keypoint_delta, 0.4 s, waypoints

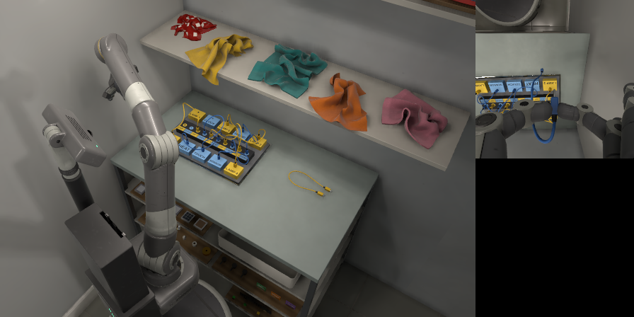R -392 1040 1219, 7 98 16, -80 -4 59, 5, tips 0 -15 157, 30 107 171, 0 13 159, -30 104 173. Base. Camera 1381, 0 74 67, 100 0 0

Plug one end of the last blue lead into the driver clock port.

R500500500496500503504500497t500511494i500500500m500480488r500504497 B500500500
